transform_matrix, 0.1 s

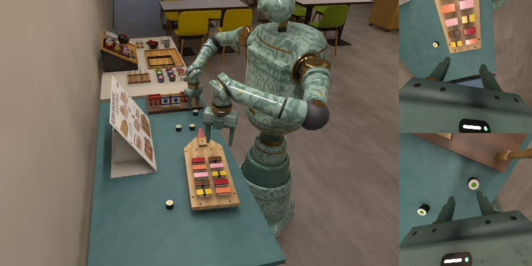R 308 -380 843, -2 -2 -100, -92 -39 3, 51. L 480 303 1091, 0 0 -100, -79 61 0, 69. Base. Camera 878 1057 1713, -32 -76 -57, -92 38 1
right matrix: 0.394 -0.919 -0.018 0.308 -0.919 -0.393 -0.022 -0.380 0.013 0.025 -1.000 0.843; gripper: 0.051
left matrix: -0.615 -0.789 0.000 0.480 -0.789 0.615 0.002 0.303 -0.001 0.001 -1.000 1.091; gripper: 0.069
base: 0.000 0.000 0.000

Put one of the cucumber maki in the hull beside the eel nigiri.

right matrix: 0.394 -0.919 -0.019 0.309 -0.919 -0.393 -0.022 -0.381 0.013 0.026 -1.000 0.843
left matrix: -0.615 -0.789 0.001 0.480 -0.789 0.615 0.003 0.302 -0.003 0.001 -1.000 1.091
base: 0.002 0.036 -0.077
